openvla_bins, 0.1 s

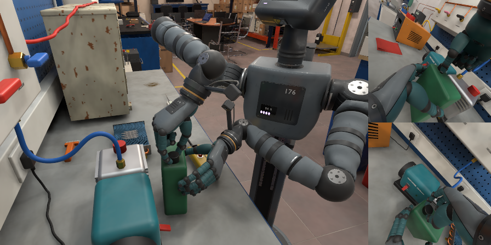R -24 77 544, 1 87 48, -88 24 -42, 5, tips 7 33 123, 25 63 125, 7 44 68, -10 40 61, -21 40 55. L -10 117 601, -95 30 8, -8 -47 88, 96, tips 17 13 122, 23 -113 120, 6 -109 125, -11 -108 121, -28 -103 103. Camera 506, -1 -87 -48

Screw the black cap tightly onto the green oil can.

128 128 128 128 128 128 0 129 128 128 128 128 128 128 128 128 128 128 128 128 128 128 128 128 128 128 128 128 248 128 128 128 128 128 128 128 128 128 128 128 128 128 128 128
